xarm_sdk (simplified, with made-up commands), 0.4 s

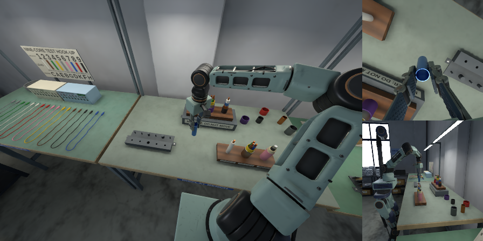R 412 147 1063, 1 1 -100, -67 74 0, 26. Base. Head 10 48. Camera -2 149 1553, 66 12 -74, 17 -98 0
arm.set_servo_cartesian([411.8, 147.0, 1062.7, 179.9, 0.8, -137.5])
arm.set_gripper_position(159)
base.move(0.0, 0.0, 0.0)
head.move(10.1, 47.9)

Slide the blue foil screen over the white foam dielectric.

arm.set_servo_cartesian([400.8, 51.5, 1095.9, 179.9, 0.2, -137.6])
arm.set_gripper_position(105)
head.move(10.2, 47.8)
